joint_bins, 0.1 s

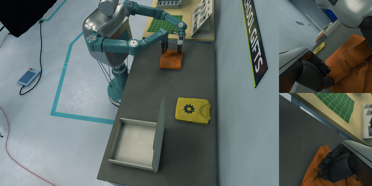R joints 89 -18 -93 53 89 -68 -23, 452 164 59, 2 -34 -94, -5 94 -34, 0, tips 15 36 125, 22 50 125, 4 51 125. L joints 59 44 -52 74 111 -55 -65, 583 204 59, 13 -31 -94, -35 87 -34, 3, tips 15 -33 125, 22 -52 126, 5 -52 126. Torso joints 263. Base. Camera 1025 -943 1230, -38 43 -82, 86 50 -13

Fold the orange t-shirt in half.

126 131 129 131 128 131 127 0 128 128 128 128 128 128 128 128 128 127 128 128 127 128 128 127 0 128 128 128 128 128 128 128 128 128 128 128 128 128
